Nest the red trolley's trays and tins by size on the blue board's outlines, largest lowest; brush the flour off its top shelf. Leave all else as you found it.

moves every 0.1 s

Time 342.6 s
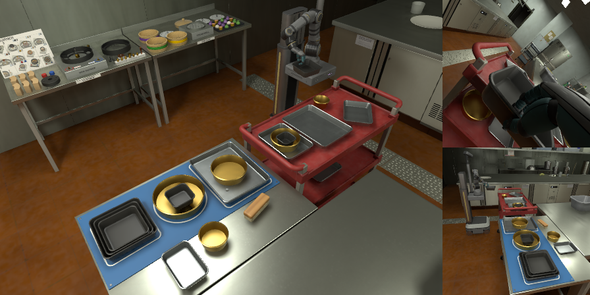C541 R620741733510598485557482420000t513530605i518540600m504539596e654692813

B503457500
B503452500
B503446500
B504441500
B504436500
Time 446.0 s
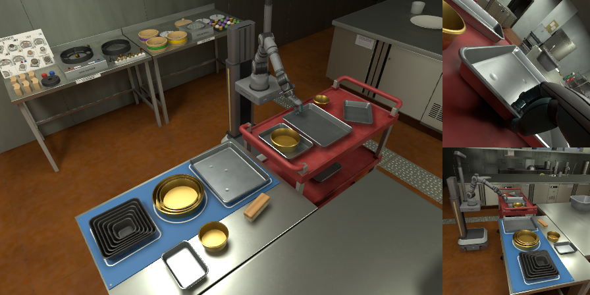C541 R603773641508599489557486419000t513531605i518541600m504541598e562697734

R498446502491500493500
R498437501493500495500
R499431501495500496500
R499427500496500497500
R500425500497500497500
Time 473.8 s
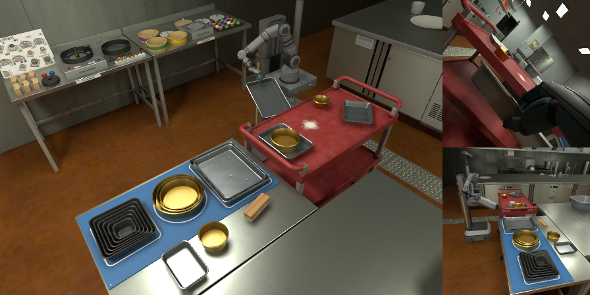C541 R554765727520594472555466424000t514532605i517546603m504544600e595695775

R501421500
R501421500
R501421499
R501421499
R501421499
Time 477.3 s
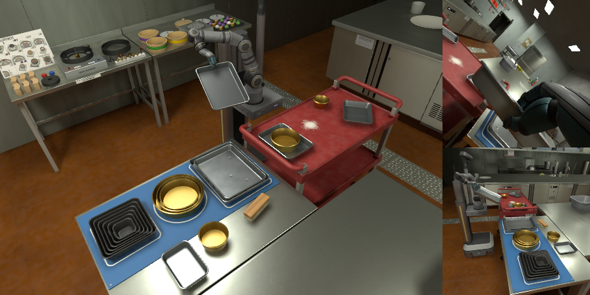C541 R477705660521594472555465424000t514532605i517546603m504544600e523693710

B506429500
B506434500
B506439501
B506444501
B505450500
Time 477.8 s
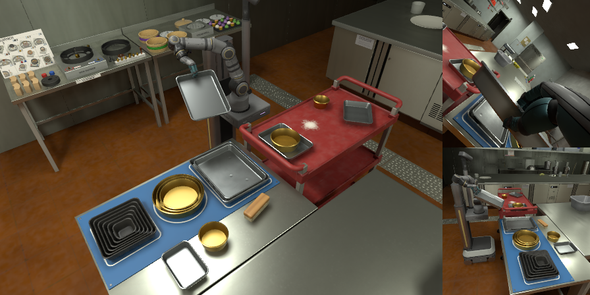C541 R453705639521594472555465424000t514532605i517546603m504544600e499693689

B504456500
B503464500
B503471500
B502479500
B501487500
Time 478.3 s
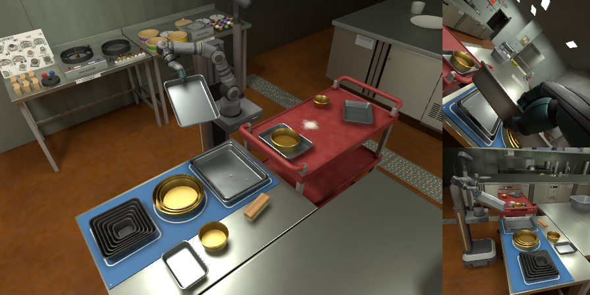C541 R441705628521594472555465424000t514532605i517546603m504544600e486693678

hold
hold
hold
hold
hold
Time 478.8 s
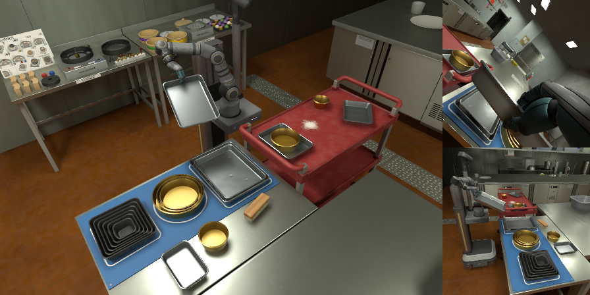C541 R439705627521594472555465424000t514532605i517546603m504544600e485693677

R506504491499499500500
R513509482499498500500
R523518468500497500500
R531524457500496500500
R537529450501495500500
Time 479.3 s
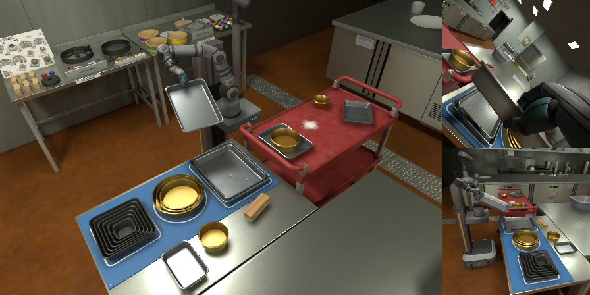C541 R444709620521594473557466425000t514532605i517546603m504544600e488692677

R540531446500495500500
R541532445500495500500
R541532444500495500500
R541533444500495500500
R541533444500494500500
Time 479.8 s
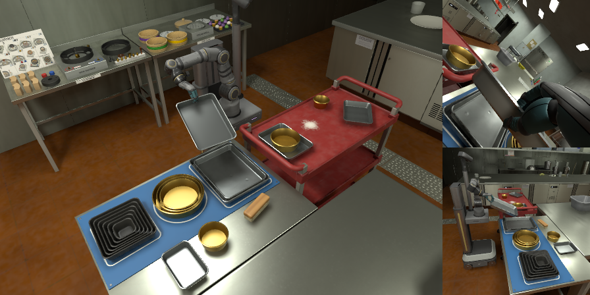C541 R456720601522594475561467428000t514532605i517546603m504544600e491692674

R542533444500494500500
R541533444500494500500
R541532444500495500500
R540531445500495500500
R535527452500496500500
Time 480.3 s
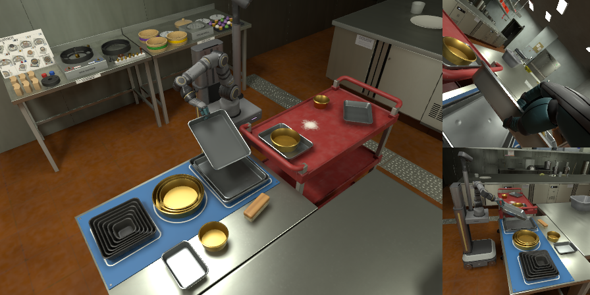C541 R470732580524595479567468432000t514532605i517546603m504544600e488694666

R528522461499497500500
R519514474499498500500
hold
hold
hold
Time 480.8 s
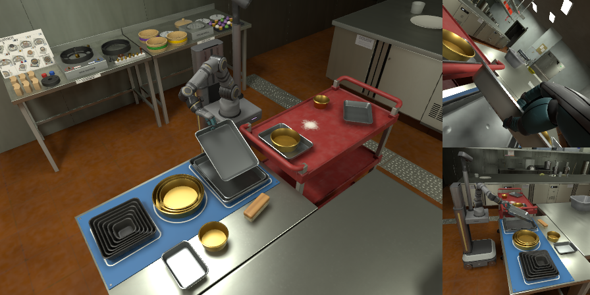C541 R479740568524595480569469435000t514532605i517546603m504544600e487697659

hold
hold
hold
R498509500499499499500
R497519501
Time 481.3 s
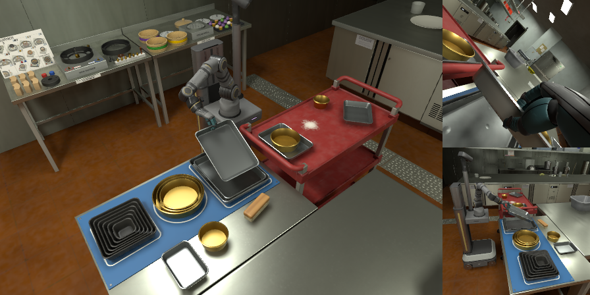C541 R479740568524595480569469435000t514533605i517546603m504544600e487697659

R497529501
R499533501499499500500
R500533501
R500533500
R500534500502500503500
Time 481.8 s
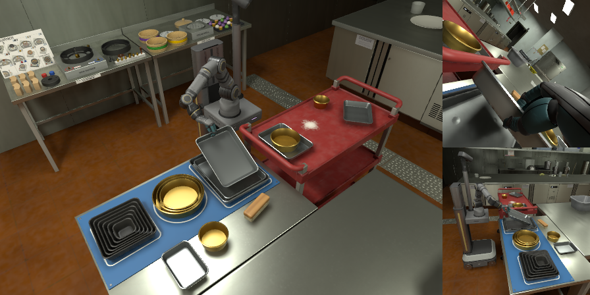C541 R478752568524595480570469436000t514532605i517546603m504544600e485698658

R500538500505501506500
R501542500508502510500
R502545499510503512500
R503547497511504514500
R505547496512505514500
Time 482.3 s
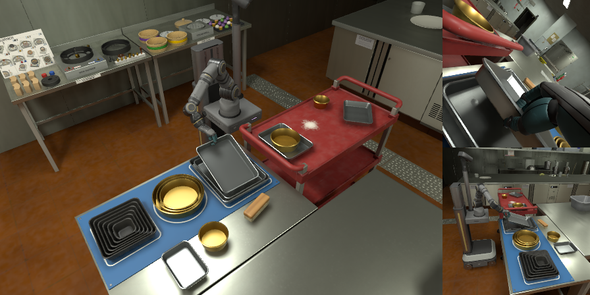C541 R478765569515598488571481432000t514533605i517545602m504543599e486700654

R505543495510505512500
R505537495508506510500
R503531496505505507500t499521491
R503526498503505504500
R502523499502504503500t500520492
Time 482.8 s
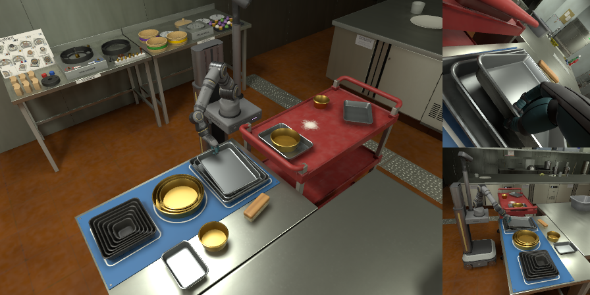C541 R479781567501600500567499426000t514533605i517544601m504542598e487702649

R502520499502504502500
R501515499502503503500m500492495e498503497
R501510500502502502500
hold
hold
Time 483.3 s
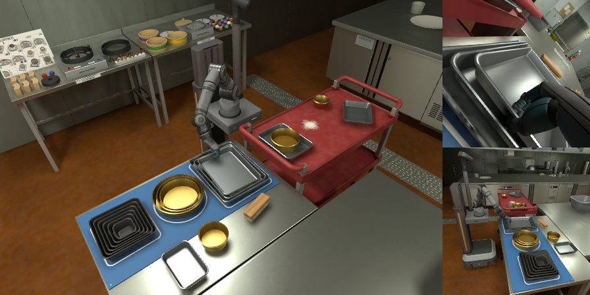C541 R480786567500600500565500424000t514532605i517544601m505544598e486703649

hold
hold
hold
R500500500t500511497i500495498m499495498
Rt500501500i500499500m500499500
R500499499t500499500i500501500m500501500
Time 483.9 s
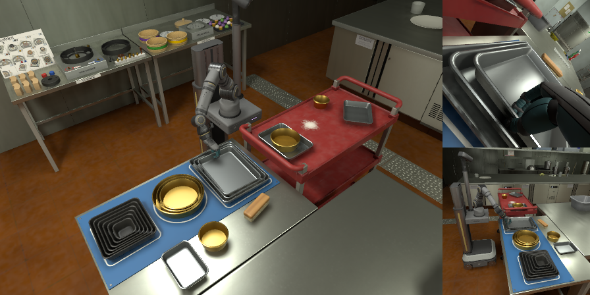C541 R479787567500600501565501424002t515530606i518545602m506544599e486703649

R500497499t500499500i500501500m501502500
R500489499t500499499i500502500m501503500
R501479500t500499499i500502500m501503500
R501468500t499491499i500510502m501509503
R500459501500501500500t499490499i500514503m499510505
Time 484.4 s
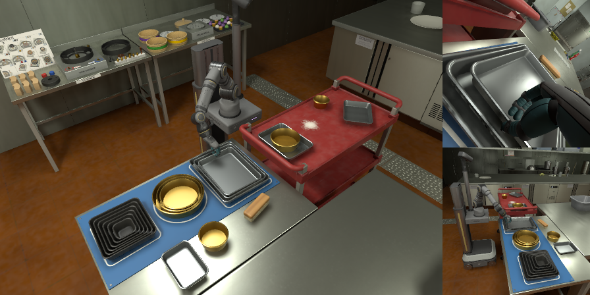C541 R479783567499600501565502424010t514526605i518549602m507549599e487702650

R499447501500502500500t498491499i500512503m498508505
R498436503500503500500t499497499i500505501
R497428504500505499500t499501500i500499501m498501502
R496426505499505499500
R497433505499505499500
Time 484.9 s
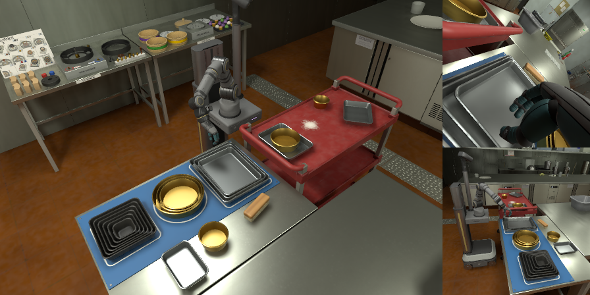C541 R478757568500600501561501421025t513520604i518558606m504557605e491697657

R498445504499504499500m499501500
R499464502
R499480501
hold
hold
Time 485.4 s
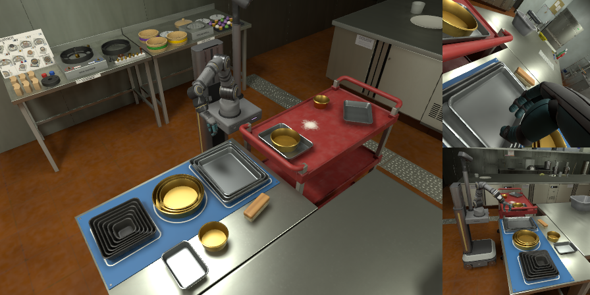C541 R478746569500600500559500419024t513521605i518558606m503558605e492696660

hold
hold
hold
hold
R501500499
R501500498
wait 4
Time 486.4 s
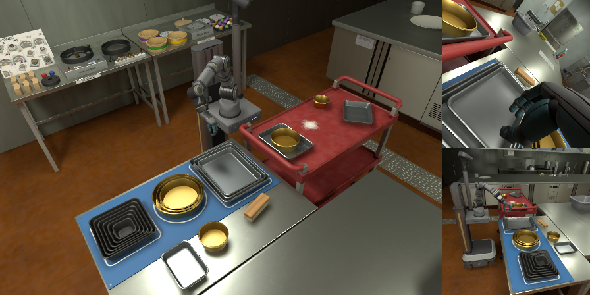C541 R478746569500600500559500419024t513521605i518558606m503558605e492696660

B499504500
B494514500
B488530500
B482544500
B480552500
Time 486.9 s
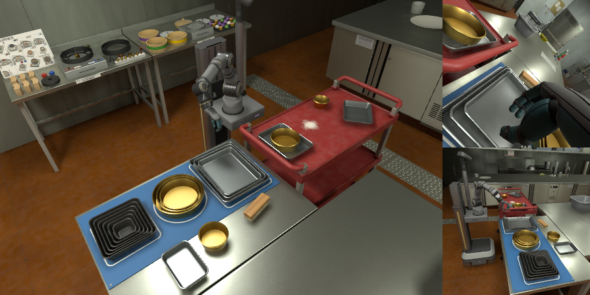C541 R485746580500600500559500419024t513521605i518558606m503558605e498696669

B479554500
B481549500
B485539500
B491524500
hold
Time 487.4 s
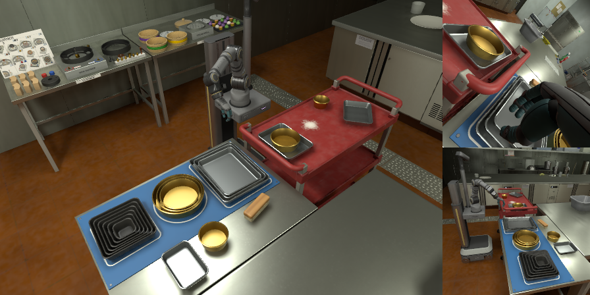C541 R497745598500600500559500419024t513521605i518558606m503558605e510696688

hold
hold
hold
hold
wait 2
R512500499
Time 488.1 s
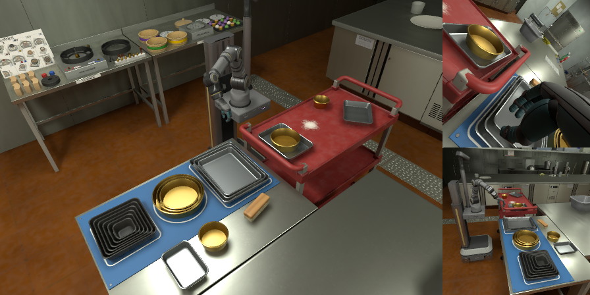C541 R496746597500600500559500419024t513521605i518558606m503558605e510696688

R525501499
R545502498499500499500
R560503498
R571502498498500499500
R577503498498500499500
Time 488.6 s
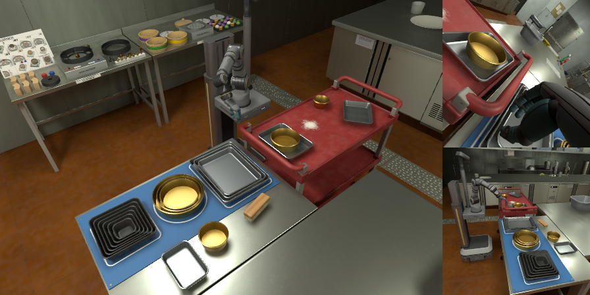C541 R511746596501600499558499419024t513521605i518558606m503558605e514694691

R579502498
R579503498498500499500
R579505498
R578509498498500498500
R576517498
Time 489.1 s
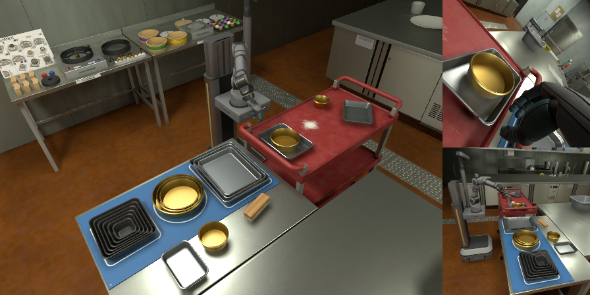C541 R540748594502600497558497419024t513521605i518558606m503558605e520693693

R571525498
R560529498
R547527499
R530519499
hold
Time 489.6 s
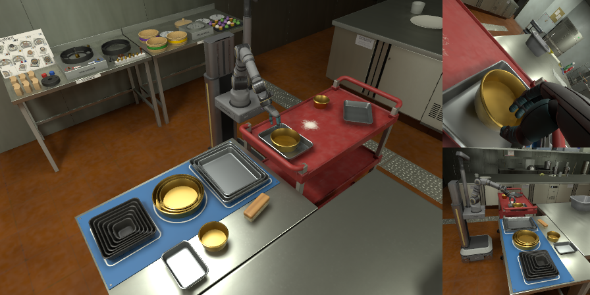C541 R561756593503600496558495419024t513521605i518558606m503558605e524695688

hold
R502501500
hold
hold
R501507498
R501515497
